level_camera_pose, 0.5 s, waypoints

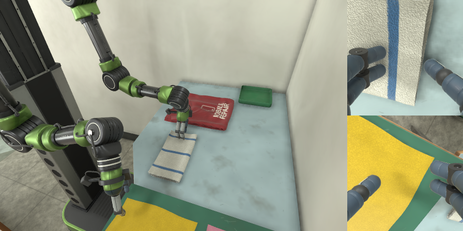R -191 556 322, 0 100 0, -18 0 98, 55, tips 0 -37 145, 12 36 147, -12 36 146. L 7 650 716, -5 99 -13, 33 14 93, 42, tips 0 30 145, 12 -29 146, -12 -29 147. Base. Camera 676, -4 60 80, 100 6 0
R452639330500600500482500598055t500500500i500500500m500500500 L502663429495599487533514593042t500500500i500500500m500500500 B500500500

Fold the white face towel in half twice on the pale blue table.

L502665429495599487533514593042
